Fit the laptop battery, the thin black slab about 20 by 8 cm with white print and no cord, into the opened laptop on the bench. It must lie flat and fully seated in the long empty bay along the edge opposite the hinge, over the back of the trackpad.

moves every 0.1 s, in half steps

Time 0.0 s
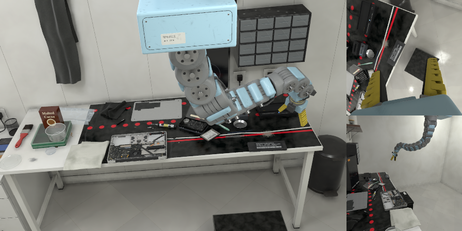C535 R620743581503595532565522428092e565679537

hold
R498500501499490496500
R498498505498472488500
R493496511495454480500
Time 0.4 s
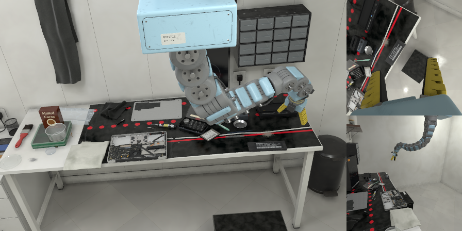C535 R619742582504595531576517438092e565679538

R490494514493438475500
R490494519489426470500
R488494519488418466500
R487492522486414467500
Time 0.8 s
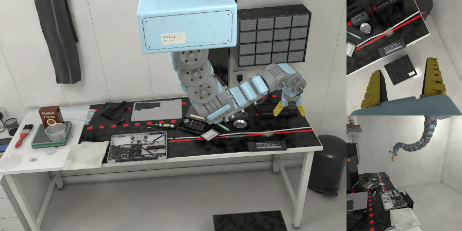C535 R617741585509596528599493490092e560680542

R488494519484412467500e480496520
R490492520482412468500e478496523
R488492519483412470500
R490492519481412471500
